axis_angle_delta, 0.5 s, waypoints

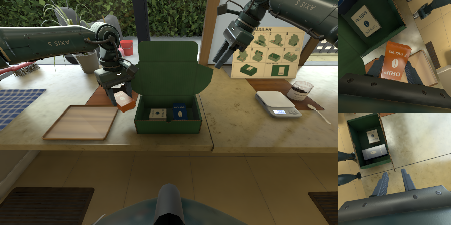R 605 -180 1146, 11 38 -92, 99 -6 10, 35. L 519 175 1040, -1 1 -100, -69 72 2, 54. Base. Head 0 42. Camera 113 0 1337, 74 0 -67, 0 -100 0

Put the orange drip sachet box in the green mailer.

right position: 0.0 0.0 0.0
left position: 1.7 -10.8 -0.1; rotation: -0.02 0.01 -1.00 37.5; gripper: 5.2
base: 0.0 0.0 0.0
